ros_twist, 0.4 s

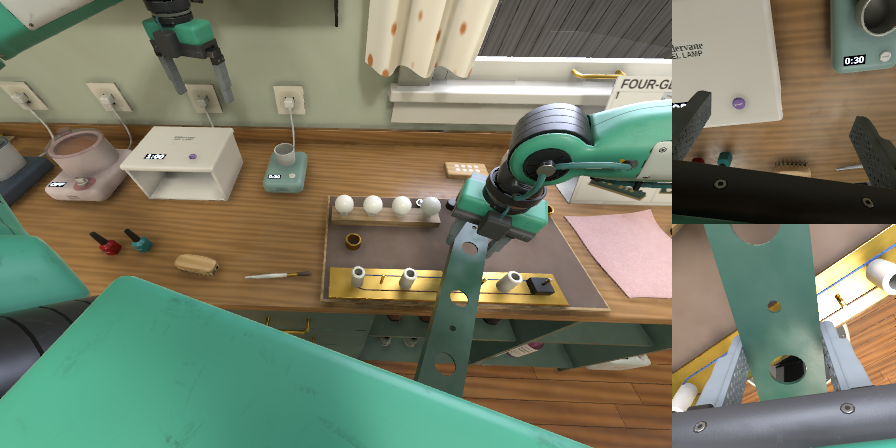R 439 -124 988, 1 0 -100, -14 -99 0, 54. L 556 468 1119, 0 0 -100, 0 -100 0, 110. Base. Camera 126 26 1368, 58 20 -79, 32 -95 0

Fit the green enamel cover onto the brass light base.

right_twist: {linear: {x: -0.036, y: -0.035, z: -0.003}, angular: {x: -0.01, y: 0.00, z: -1.59}}
right_gripper: {position: 0.044}
left_twist: {linear: {x: 0.000, y: 0.000, z: 0.000}, angular: {x: 0.00, y: 0.00, z: 0.00}}
left_gripper: {position: 0.110}
cmd_vel: {linear: {x: 0.000, y: 0.000}, angular: {z: 0.000}}
